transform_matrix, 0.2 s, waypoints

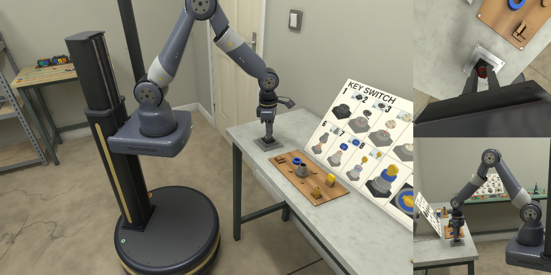R 517 40 854, 10 -2 -100, -11 -99 1, 22. Base. Camera 492 -856 1417, -21 81 -55, 97 22 -6
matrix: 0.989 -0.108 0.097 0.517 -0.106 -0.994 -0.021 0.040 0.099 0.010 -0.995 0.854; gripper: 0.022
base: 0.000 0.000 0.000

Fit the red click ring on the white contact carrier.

matrix: 0.980 -0.108 0.166 0.517 -0.105 -0.994 -0.027 0.041 0.168 0.009 -0.986 0.853; gripper: 0.012
